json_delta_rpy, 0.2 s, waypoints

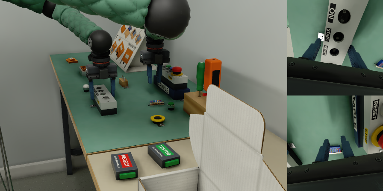R 729 -268 77, 0 0 -100, 93 -37 0, 30. L 517 -203 43, 0 0 -100, 93 -37 0, 70. Base. Camera -188 -1269 498, 61 71 -34, 76 -65 0

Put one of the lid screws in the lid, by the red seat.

{"right": {"position": {"x": -0.2, "y": 0.5, "z": 0.1}, "rotation": {"roll": -0.2, "pitch": 0.0, "yaw": 0.0}}, "left": {"position": {"x": 0.4, "y": 0.3, "z": 17.5}, "rotation": {"roll": -0.1, "pitch": -0.2, "yaw": 0.5}}, "base": {"forward": 0.5, "left": 0.0, "turn_left": 0.0}}
